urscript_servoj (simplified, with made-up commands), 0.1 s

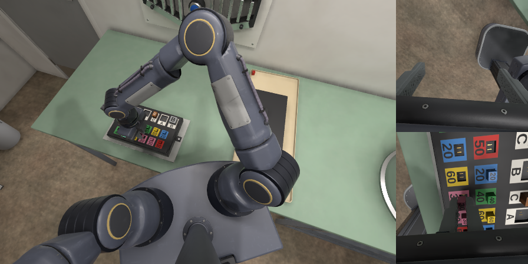R joints -29 64 25 92 -48 53 26, 361 136 84, 0 0 -100, 83 -55 0, 11. L joints -7 -31 -32 106 -34 92 -20, 172 461 356, 0 0 -100, 10 -99 0, 110. Torso joints 574. Base. Head -15 66. Camera 29 -13 744, 39 -11 -91, -26 -97 0
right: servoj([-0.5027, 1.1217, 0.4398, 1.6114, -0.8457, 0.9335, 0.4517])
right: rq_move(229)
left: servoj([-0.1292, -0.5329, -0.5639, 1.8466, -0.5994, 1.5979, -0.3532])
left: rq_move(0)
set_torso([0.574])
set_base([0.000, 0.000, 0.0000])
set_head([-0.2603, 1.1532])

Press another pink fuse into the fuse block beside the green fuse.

right: servoj([-0.5007, 1.1233, 0.4366, 1.6156, -0.8490, 0.9261, 0.4540])
right: rq_move(255)
left: servoj([-0.1294, -0.5327, -0.5648, 1.8462, -0.5991, 1.5979, -0.3538])
set_base([0.000, 0.000, 0.0004])
